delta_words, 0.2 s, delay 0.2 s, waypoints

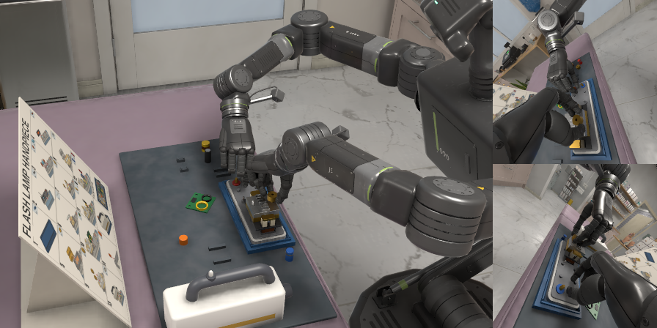R 24 896 1145, 2 96 -27, 11 -27 -96, 2, tips 15 34 125, 16 60 125, 7 43 74, -10 40 66, -21 39 59. L 82 850 1038, 0 100 0, 57 0 -82, 23, tips 18 -29 124, 23 -65 125, 7 -67 125, -10 -43 56, -22 -42 51. Camera 950, 2 60 80, 100 -3 0

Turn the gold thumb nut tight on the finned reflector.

R down 11 away 1 tipright 1 open 16t499483502i500500500m500500500r500501499l500500500 L right 0 ccw 34 open 2t498501501i500499500m500500500r500502508l500502505
